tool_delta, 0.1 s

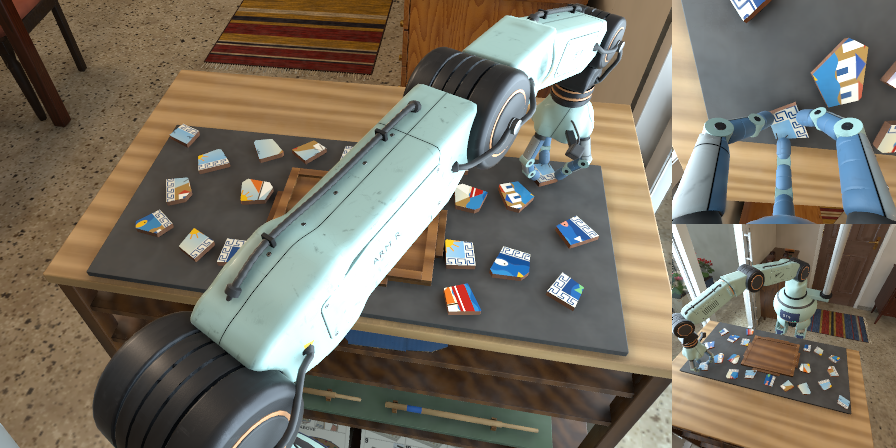R 334 683 722, 0 100 0, -82 0 57, 32, tips 0 -22 145, 22 12 146, -22 13 146. Base. Camera 718, -4 75 66, 100 5 0

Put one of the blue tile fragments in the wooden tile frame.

R500500499500500500486t500504499i494497497m507497498
